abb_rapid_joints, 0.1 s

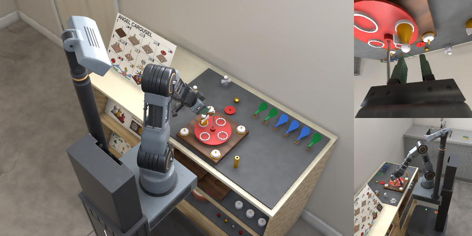R joints -26 10 138 -79 27 117, 436 92 149, 57 -22 -79, 34 94 -2, 31. Torso joints 496. Base. Camera -457 -639 1421, 46 46 -76, 69 -72 -2
MoveAbsJ [-26.4,9.8,137.6,-79.4,27.2,117.2], vmax, fine, tool0;
g_MoveTo 31.4;
Set_torso [495.6];
Set_base [0.0,0.0,0.0];

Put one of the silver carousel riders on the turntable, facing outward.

MoveAbsJ [-26.5,8.7,133.2,-54.7,22.4,82.8], vmax, fine, tool0;
